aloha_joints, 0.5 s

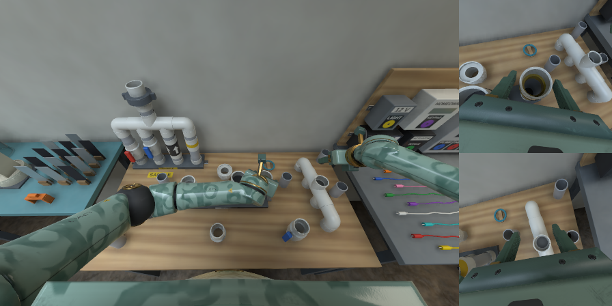R joints 44 67 -61 100 66 -58 55, 505 -400 943, 51 2 -86, 1 -100 -2, 66. L joints 50 2 -88 85 27 -73 85, 450 -138 908, 61 -37 -70, -51 -86 1, 75. Torso joints 424. Base. Head 0 50. Camera 117 -1 1457, 64 0 -77, 0 -100 0
[0.869, 0.028, -1.530, 1.484, 0.464, -1.277, 1.483, 0.68, 0.769, 1.175, -1.070, 1.743, 1.153, -1.010, 0.957, 0.60, 0.424, 0.000, 0.000, 0.000, -0.002, 0.873]

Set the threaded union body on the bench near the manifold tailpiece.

[0.994, 0.102, -1.430, 1.644, 0.767, -1.438, 1.393, 0.89, 0.769, 1.174, -1.070, 1.743, 1.153, -1.012, 0.958, 0.60, 0.424, 0.000, 0.000, 0.000, -0.001, 0.873]
